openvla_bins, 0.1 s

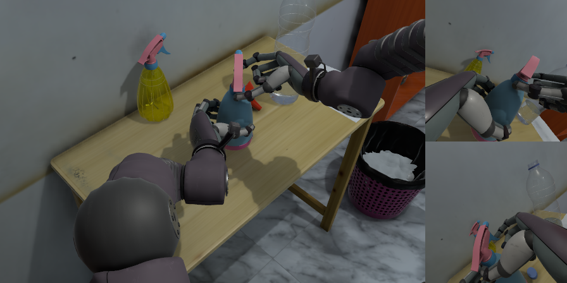R 58 -126 939, -91 24 34, 4 -77 64, 43, tips 15 0 140, 15 81 141, 6 35 78, -9 32 69, -22 32 61. L 50 -54 983, 61 -24 76, 73 56 -40, 70, tips 15 -1 140, 20 -85 141, 4 -86 141, -13 -86 136, -28 -84 121. Camera 820, 1 -68 -73

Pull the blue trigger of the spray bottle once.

128 129 127 128 128 128 44 128 128 128 128 128 128 128 128 126 128 128 127 128 128 127 128 128 128 128 128 128 122 128 128 128 128 128 128 128 128 128 128 128 128 128 128 128
